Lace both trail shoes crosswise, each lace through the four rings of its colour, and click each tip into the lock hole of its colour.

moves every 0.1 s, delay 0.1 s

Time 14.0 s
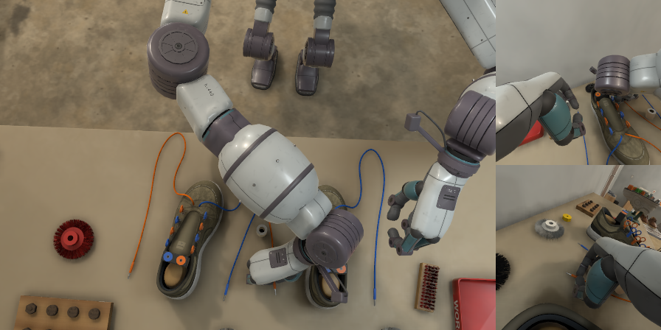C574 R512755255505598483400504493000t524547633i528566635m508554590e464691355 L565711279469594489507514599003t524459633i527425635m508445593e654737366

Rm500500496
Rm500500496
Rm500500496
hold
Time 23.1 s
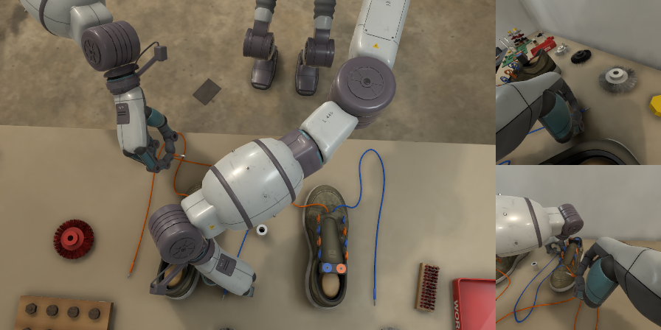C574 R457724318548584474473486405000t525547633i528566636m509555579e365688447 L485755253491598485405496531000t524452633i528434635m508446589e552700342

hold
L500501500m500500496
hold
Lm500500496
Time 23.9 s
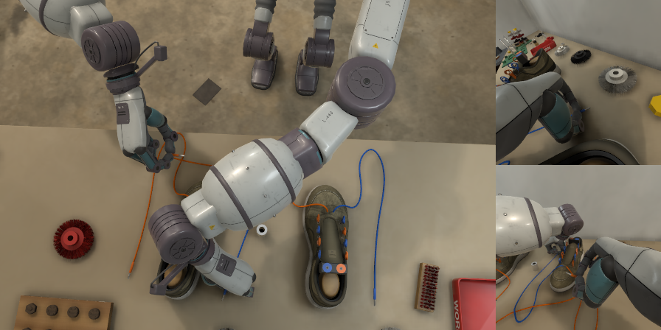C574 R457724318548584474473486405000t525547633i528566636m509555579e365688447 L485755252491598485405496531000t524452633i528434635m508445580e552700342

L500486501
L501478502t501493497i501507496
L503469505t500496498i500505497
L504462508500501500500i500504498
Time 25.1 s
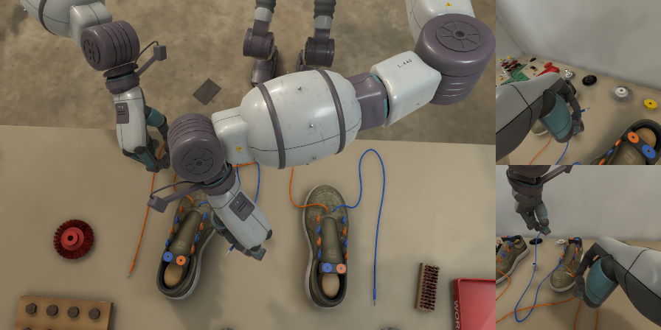C574 R457724318548584474473486405000t525547633i528566636m509555579e365688447 L492712274488597481420502560000t524452633i528434636m508444579e585665341

R504496498501502501500 L530482547495527501500e575492513
R510491497501505502500 L536487545495526502500e579500517
R519485495502509503500 L543495538497524503500e580515519
R525480492504514505500 L549501532498522504500
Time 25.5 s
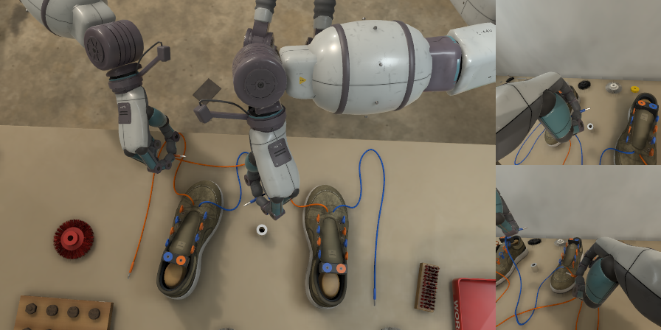C574 R459723317546585473470487406000t525547633i528566636m509555579e366687444 L505704294479595478448508585000t524452633i528434636m508444579e616661347

R529477489505516506500 L552506528498520505500
R531477489505516506500 L552507527498519505500e582525540
R534479488505517505500e532473442 L550510525498518505500
R540481485506520504500e542478432 L547513521498515504500
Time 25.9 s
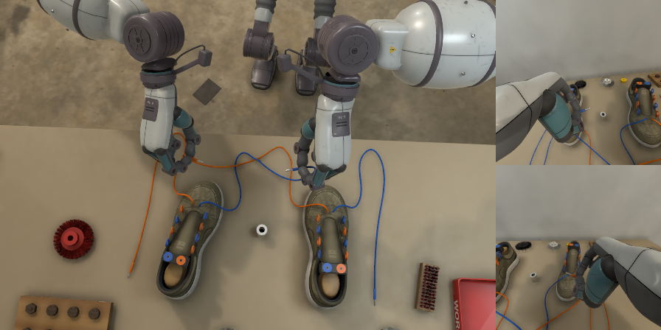C574 R470714313534589470451490413000t525547633i528566636m509555579e373677425 L526705307468593482476510596000t524452633i528434636m508444579e651671360

R545486481507521504500e555475427 L544518516499513504500
R547488478508521504500e562470432 L542520512499512504500
R547489479508522504500e568467439 L541520512499511505500
R546491477508523503500e573467446 L536517511499509504500
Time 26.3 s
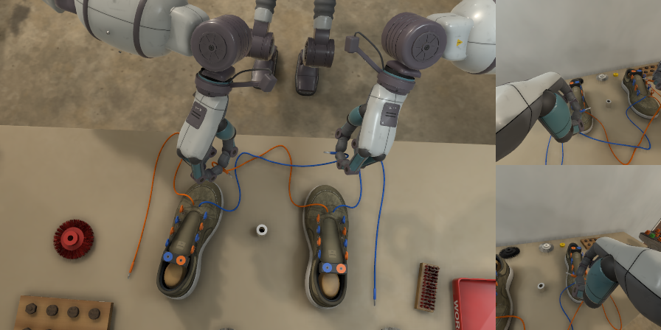C574 R487707305521593471428495431000t525547633i528566636m509555579e394666397 L544711315460591486495513599000t524452633i528434636m508444579e677683380

R544494473507523503500e575474452 L531513509499508503500
R539504467507523502500 L520510506500506502500
R534513461506523501500e573497461 L509506502500503502500t502492496
R528520458505522501500e573489471 L502502499t502493496i501508495
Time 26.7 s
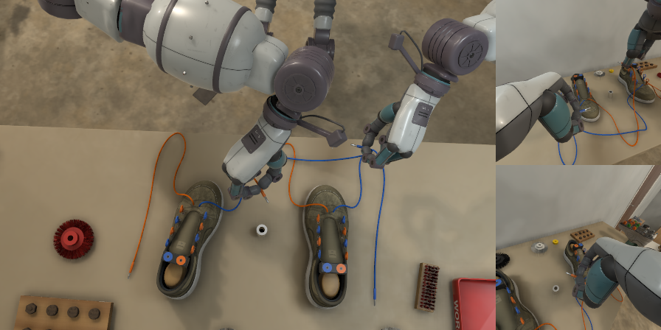C574 R505706294509597476409499459000t525547633i528566636m509555579e426657375 L557717319454588490506514599000t524452633i528434636m508444579e690690397

R523522458504520500500e567495477 Lt501496498i500505497
R515525462503515499500e551511480 Lt501497498i500504497
R506534465502509499500 L500500501t501496498i501505498
R499539466500506499500
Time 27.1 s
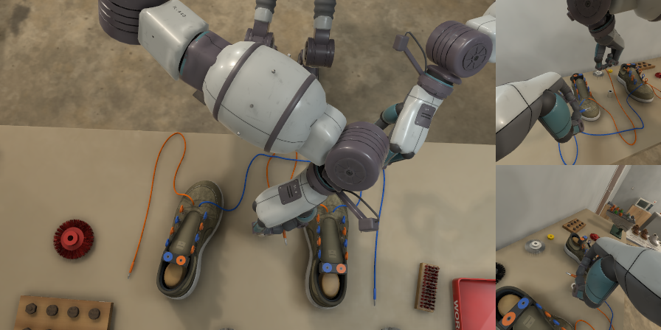C574 R515715277503598482401501487000t525547633i528566636m509555579e454657364 L558718319454588490507514599000t524452633i528434636m508444579e691690398

R497540468500505499500
R496539471500503499500
R495538474499502499500
R494536479499501499500
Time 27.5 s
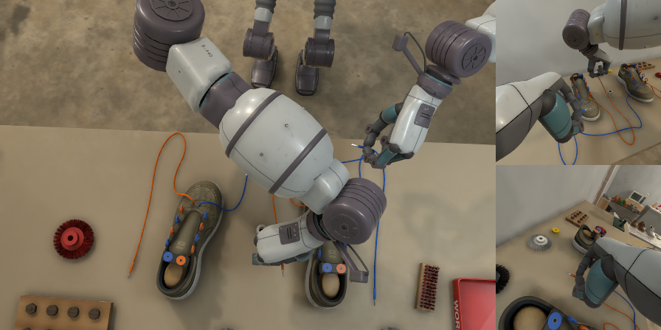C574 R515730265503599484400503495000t525547633i528566636m509555579e464669358 L558718319454588490507514599000t524452633i528434636m508444579e691690399

R493533483
R493530489
R496526494
R498519497499500500500
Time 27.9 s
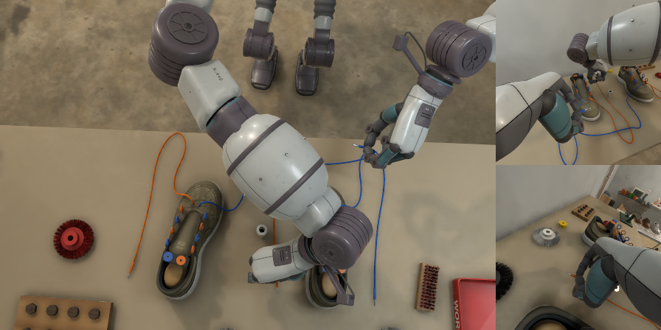C574 R512746256504599484400504496000t525547633i528566636m509555579e468679356 L558718319454588490507514599000t524452633i528434636m508444579e691690399

R499511499
R499506500
hold
hold
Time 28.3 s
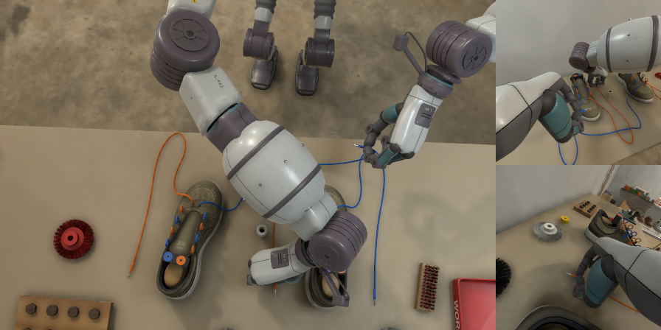C574 R512752255504599484400503496000t525547633i528566636m509555579e468682355 L558718319454588490507514599000t524452633i528434636m508444579e691690399

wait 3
R500501500
R500503501
R500505501t503509496
R500504500
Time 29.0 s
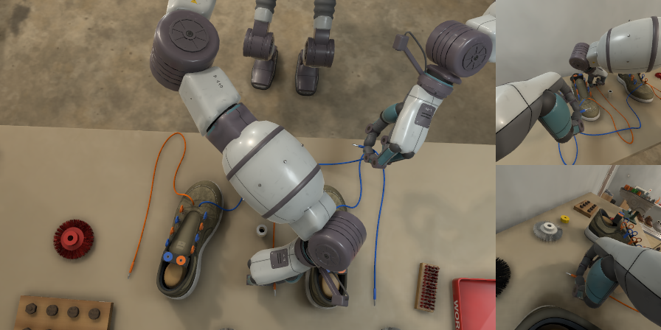C574 R512753255504599483400504496000t525547633i528566636m509555579e468682355 L558718319454588490507514599000t524452633i528434636m508444579e691690399

R501503500
hold
hold
hold
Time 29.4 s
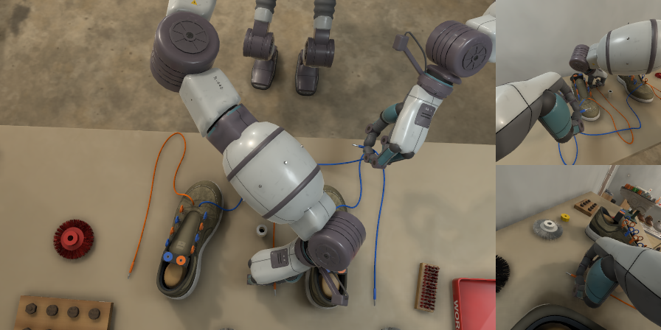C574 R512754255504599484400504496000t525547633i528566636m509555579e468683355 L558718319454588490507514599000t524452633i528434636m508444579e691690399

Rt502506497i501494497
Rt500501500i500499500
Rt500499500i500501500
hold
Rt500498500i500502500
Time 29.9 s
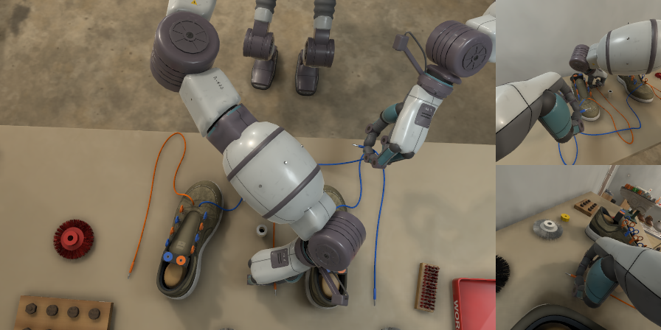C574 R512754255504599484400504496000t525547634i528566636m509555579e468683355 L558718319454588490507514599000t524452633i528434636m508444579e691690399

Rt499497500i499504500m500499503
Rt499494500i498508500m500499507
Rm500498509
Rt500497500m500499509
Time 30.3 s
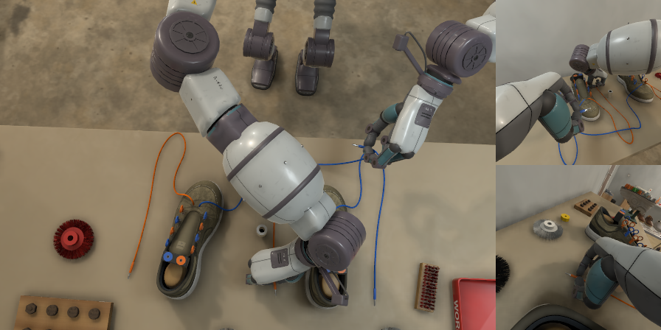C574 R512754255504599483400504496000t525544633i528571636m509554582e468683355 L558718319454588490507514599000t524452633i528434636m508444579e691690399

Rm500500507
R500499500
R500495500
R500489500m500501501
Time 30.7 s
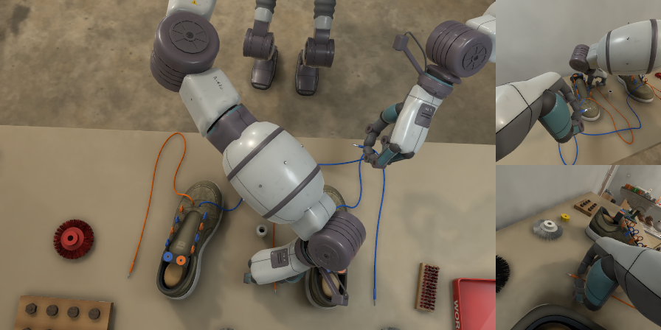C574 R512754255504599484400504496003t524541633i527575636m509553591e468683355 L558718319454588490507514599000t524452633i528434636m508444579e691690399

R500480500
R499470500499499500500
R498460501499498500500
R496453504499496501500
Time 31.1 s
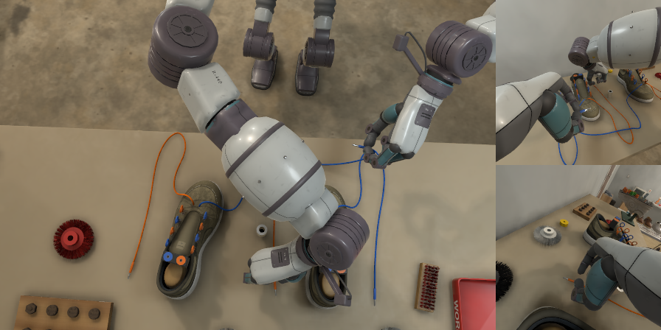C574 R512748255504599483400504496004t525541633i527575636m509554593e468679356 L558718319454588490507514599000t524452633i528434636m508444579e691690399

R492449509499491502500
R488447512498487503500
R484447514497484503500 L498499500
R479453517497482503500 L494495499501500499500
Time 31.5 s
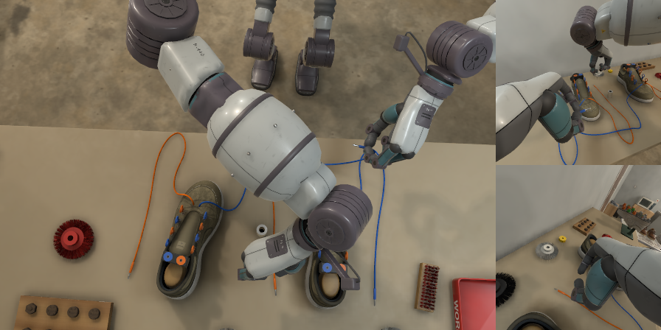C574 R509724258503598481401500483004t525541633i527575636m509554593e459665360 L558718319453588490507514599000t524452633i528434636m508444579e691690399

R468464519497479502500 L486488496502501498500
R457476519497477501500 L477481494502501498500
R448486520496476501500e423492541 L469477492502501497500
R445492522496475501500e422499547 L465474491503502497500
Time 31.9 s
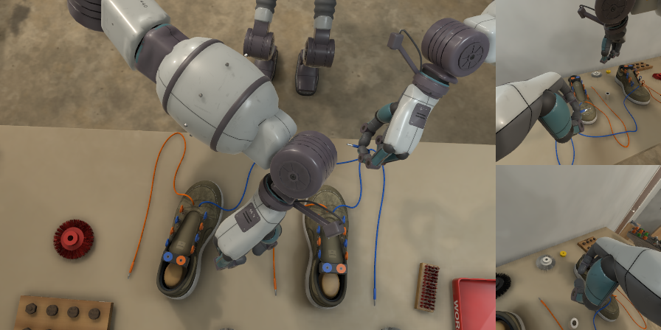C574 R496707266506597477411494454004t525541634i527575636m509554593e434654372 L553713318455589493508512599000t524452633i528434636m508444579e686687392

R446495524496474501500e424507551 L463472490504502497500e467476463
R450497526497475502500e430518550 L460474489503503496500e463474463
R458503529498477504500e440529544 L454479487503504496500e456476461
R465511531498480507500e451527541 L450485485503504496500e452480461
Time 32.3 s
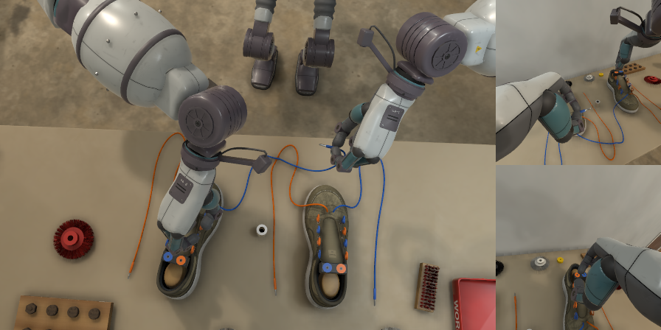C574 R474704277511596475435488425004t525541633i527575636m509554593e403656393 L537702314459591499512507599000t524452633i528434636m508444579e672678375

R472516531498482509500 L447490482503504495500e449482462
R479516530499484510500 L448494481504504495500e446483465
R487517523499489508500 L453505480506504495500t501495498e448490469
R496518513499493504500 L459517477507503495500t501494497i501505497e451497473
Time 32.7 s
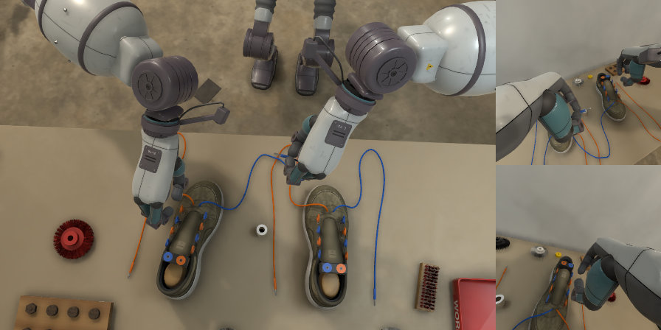C574 R461710290505597474460478411004t525541633i527575636m509554593e385665410 L514697307466594507519500598000t524452633i528434636m508444579e649669359

R505521503 L465530473508502494500t501493497i501506496e452504475
R509521497501499500500 L470537472509501494500t501492496i501507495e456510478
R510518497 L474539473508501495500t502491496i502508495e460513481
R509515498 L479539476506501496500t502490495i502509494e466514485
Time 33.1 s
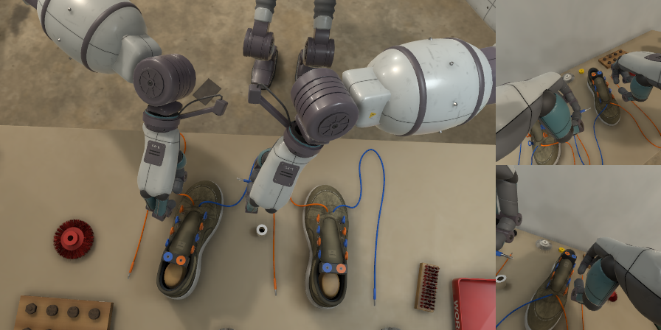C574 R461718293503596474467476409004t525541633i527575636m509554593e383668411 L498708297475595520522485596000t524452633i528434636m508444579e628670348

R508511499 L484537481
R507511499 L488537483500499500500
R506509498 L490537483i502510494
R506510497 L490533486e489515495
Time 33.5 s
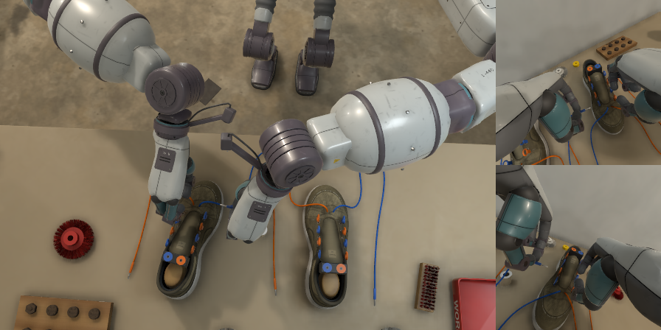C574 R465724292503597474467477408004t525541633i527575636m509554593e384671408 L490724289479594527522478595000t524452633i528434636m508444579e616678342

R505511497 L488525492e489510496
R505510497 L487516499e490506497
R504509498 L489510502t501492496i501508495
R504505498 L492504502t500495497i500505497
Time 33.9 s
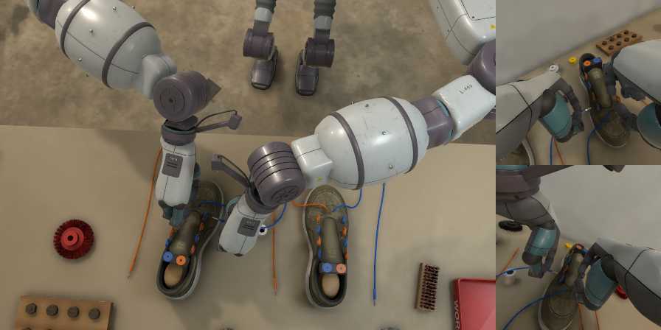C574 R467728291503597474467477408004t525541633i527575636m509554593e386672406 L485736285479594527522478595000t525452633i529434636m508444579e611683340

Lt500495498
hold
hold
hold
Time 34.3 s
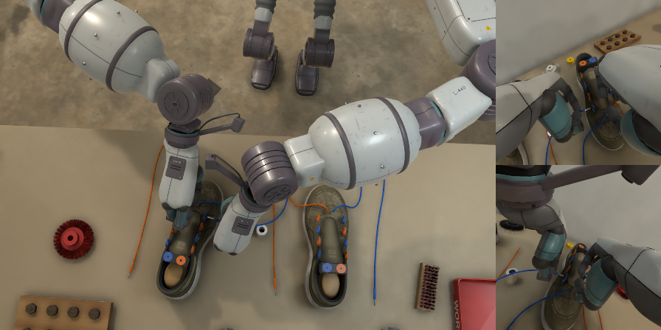C574 R468730290503597474467477408004t525541633i527575636m509554593e386673405 L483737285479594526522479595000t524452633i528434636m508444579e609683340

R499501499500500499500 L500500500500500498500
R500503499500500498500 L499499501499501497500
R500505499499500497500 L497498502499501496500
R501506499499500496500 L495498502499500496500
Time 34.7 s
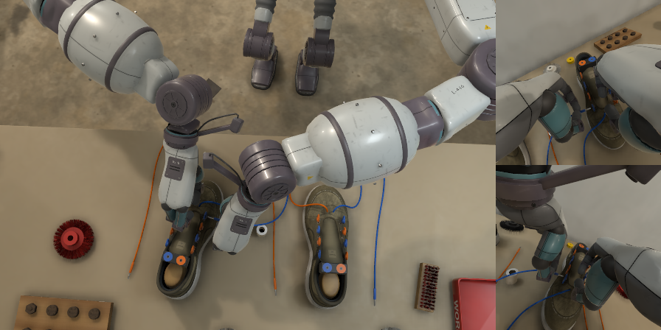C574 R468730290505596474467477409004t525541633i527575636m509554593e386673405 L483737285482595525522479595000t524452633i528434636m508444579e608683340

R502506499 L493498502499500497500
R503506498 L492499503
R504506497 L492500502
R504506497 L492500502
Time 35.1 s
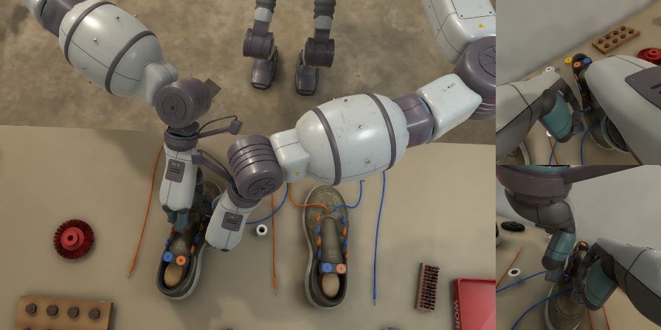C574 R469733290508596473466478409004t525541633i527575636m509554593e386675405 L480736287485596524521479595000t524452633i528434636m508444579e604681339

R503506498 L492500502
R503505498 L494499502
R502504498 L497500501
R502503498
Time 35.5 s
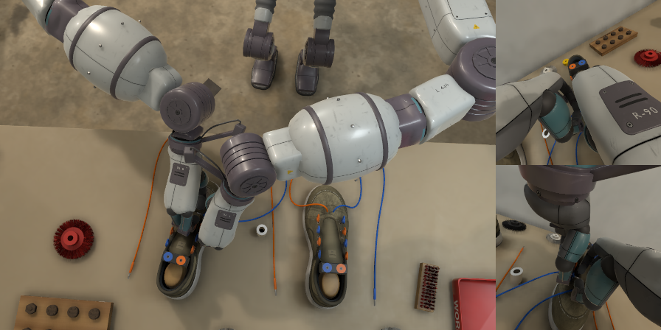C574 R470735289508596473466478409004t525541633i527575636m509554593e387676403 L477736287485596525521479595000t524452633i528434636m508444579e602681339

hold
Rt499501500
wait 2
Rt500503500i500496500
Rt500505500i500495500
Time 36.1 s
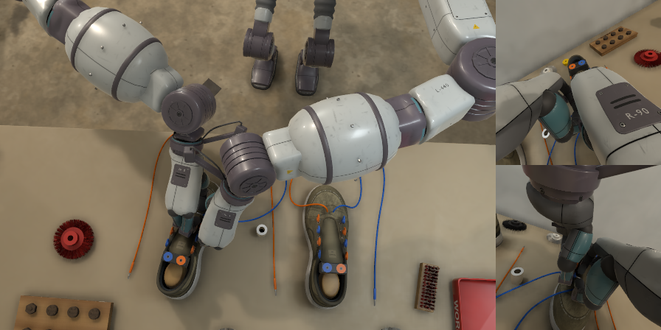C574 R471736288508596473466478409003t524541633i527575636m509554593e387677402 L477736287485596524521479595000t524452633i528434636m508444579e601681339

Ri501494500
Rt500504500i501494500
Rt500503500i501494500
Rt500504500i501495499
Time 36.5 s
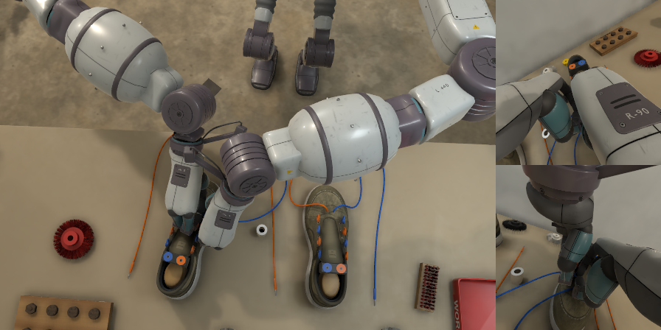C574 R471736288508596473466478409000t524546634i528568636m509554593e387677402 L477736287485596524521479595000t524452633i528434636m508444579e601681339

Rt500501500i501495499
Rt500502498i500497498
Rt501503498i501496498m500500498
Rt501504498m500500496
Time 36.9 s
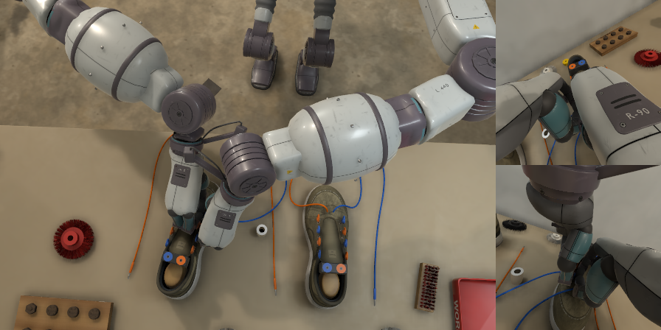C574 R471736288508596473466478409000t524548633i528564636m509554593e387677402 L477736287485596524521479595000t524452634i528434636m508444579e601681339

hold
Rt501505498i500496497m500500496
Ri500495497m500500496
Lt501496498i501505498
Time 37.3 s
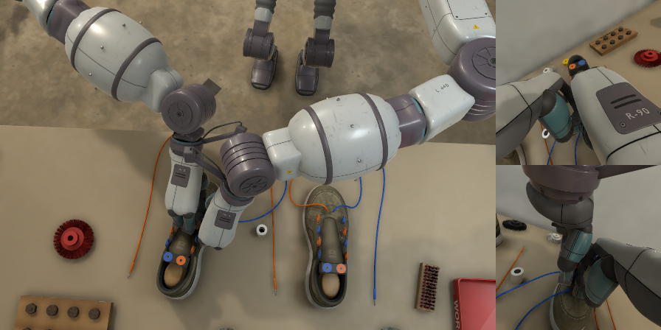C574 R471736288508596473466478409000t524548633i529564636m509555588e387677402 L477736287485596524521479595000t524452634i528434636m508444579e601681339

Rt501504498i501496498m500500497 Lt500498499i500502499
Lt500501500i500500499
Rm500500501 Li500499500
Lt500501500i500499500
